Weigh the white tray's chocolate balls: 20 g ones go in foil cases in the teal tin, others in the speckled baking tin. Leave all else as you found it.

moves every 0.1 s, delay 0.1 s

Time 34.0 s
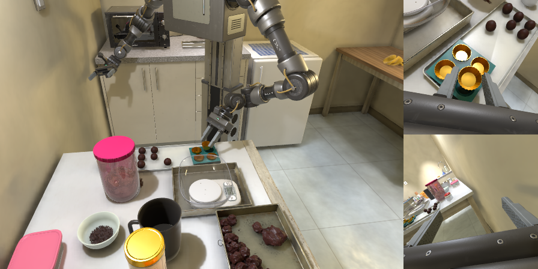C533 R354642610487507401404523514110e411580679 L505668481445572457438500579044e590596476

hold
L500500500500501499500
hold
hold
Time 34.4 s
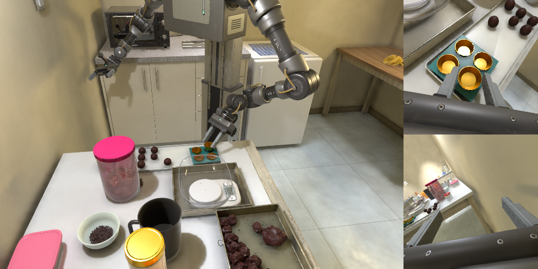C533 R354642609487507401404523514110e411580679 L506669482445572457438500579044e590596476

hold
L500506500
L500511500
L500513500e494502499
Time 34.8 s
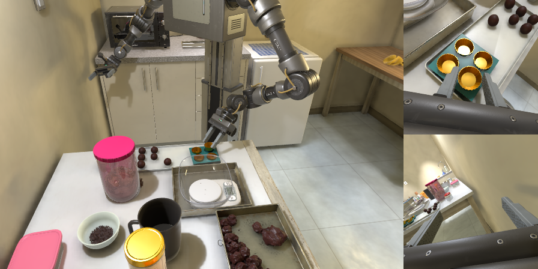C533 R354642609487507401404523514110e411580679 L506670482446572457439501579044e590596476

L500510500501500501506
hold
hold
L500500500
